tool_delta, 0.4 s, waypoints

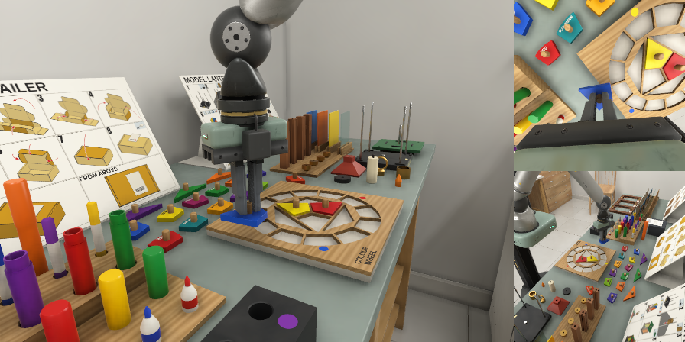R -19 180 432, 0 100 0, 89 0 46, 11. Base. Camera 1040, -1 29 96, 100 3 0

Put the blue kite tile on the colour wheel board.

R503561499500500419489 B500500500
